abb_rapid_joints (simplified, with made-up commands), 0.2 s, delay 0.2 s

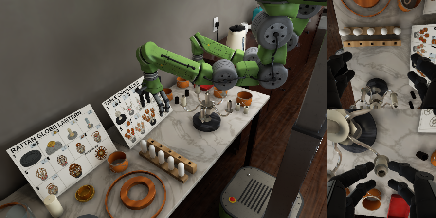R joints -23 17 22 74 120 149 135, 514 -1 218, -2 2 -100, 99 13 -2, 22, tips 18 -19 147, 18 19 147, -18 19 147, -18 -19 147. L joints 35 -9 85 40 116 153 -102, 442 450 327, 0 0 -100, 100 -5 0, 100, tips 18 58 147, 18 -58 147, -18 -58 147, -18 58 147. Torso joints 830. Base. Camera -178 1033 923, 56 -58 -58, -75 -65 -8
T_ROB_R: MoveAbsJ [-23.5,16.5,22.2,73.9,120.5,149.4,135.3], v10, fine, tool0;
T_ROB_R: g_MoveTo 22.2;
T_ROB_R: Set_thumb [18.4,-19.3,146.6];
T_ROB_R: Set_index [18.4,18.9,146.6];
T_ROB_R: Set_middle [-18.4,19.2,146.5];
T_ROB_R: Set_ring [-18.4,-18.5,146.6];
T_ROB_L: MoveAbsJ [35.0,-9.0,84.6,39.6,115.5,153.4,-102.4], v10, fine, tool0;
T_ROB_L: g_MoveTo 100.4;
T_ROB_L: Set_thumb [18.1,58.1,147.0];
T_ROB_L: Set_index [18.4,-58.3,146.7];
T_ROB_L: Set_middle [-18.4,-58.1,146.8];
T_ROB_L: Set_ring [-18.4,58.2,146.6];
Set_torso [829.6];
Set_base [0.0,0.0,0.0];

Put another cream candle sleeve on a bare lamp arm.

T_ROB_R: MoveAbsJ [-20.9,4.1,34.5,78.0,110.0,160.7,125.6], v300, fine, tool0;
T_ROB_R: g_MoveTo 22.4;
T_ROB_R: Set_index [18.4,19.1,146.6];
T_ROB_R: Set_middle [-18.4,19.4,146.5];
T_ROB_L: MoveAbsJ [35.0,-9.2,84.8,39.7,115.5,153.4,-102.4], v10, fine, tool0;
T_ROB_L: g_MoveTo 100.5;
T_ROB_L: Set_thumb [18.2,58.3,146.9];
T_ROB_L: Set_index [18.4,-57.8,146.5];
T_ROB_L: Set_middle [-18.4,-57.9,146.6];
T_ROB_L: Set_ring [-18.4,57.9,146.4];
